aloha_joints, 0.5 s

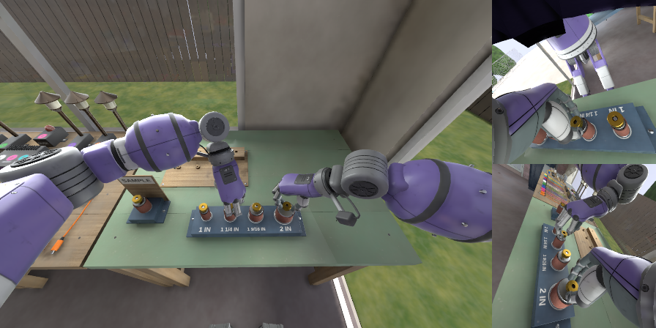R joints 70 63 -67 130 63 -53 5, 377 -119 98, 0 -1 -100, 51 86 -1, 20, tips 14 29 124, 24 64 125, 6 64 125, -10 40 58. L joints 89 29 -79 94 106 -92 -92, 377 49 99, 0 0 -100, 91 42 0, 20, tips 15 -29 124, 24 -64 125, 5 -64 125, -10 -42 57. Torso joints 463. Base. Head 0 48. Camera 151 0 528, 67 0 -74, 0 -100 0
[1.549, 0.514, -1.371, 1.636, 1.858, -1.610, -1.604, 0.21, 0.015, -0.029, 0.124, 0.024, -0.064, 0.125, 0.005, -0.064, 0.125, -0.010, -0.042, 0.057, 1.221, 1.108, -1.169, 2.274, 1.104, -0.926, 0.090, 0.21, 0.014, 0.029, 0.124, 0.024, 0.064, 0.125, 0.006, 0.064, 0.125, -0.010, 0.040, 0.058, 0.463, 0.000, 0.000, 0.000, -0.001, 0.837]

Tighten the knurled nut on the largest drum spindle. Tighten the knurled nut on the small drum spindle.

[1.431, 0.814, -1.312, 2.010, 1.554, -1.063, -0.634, 0.24, 0.016, -0.028, 0.124, 0.024, -0.066, 0.125, 0.005, -0.066, 0.125, -0.010, -0.041, 0.058, 1.403, 0.897, -1.228, 1.879, 1.813, -1.302, -1.204, 0.25, 0.014, 0.027, 0.124, 0.024, 0.067, 0.125, 0.006, 0.066, 0.125, -0.010, 0.040, 0.061, 0.462, 0.000, 0.000, 0.000, -0.001, 0.837]
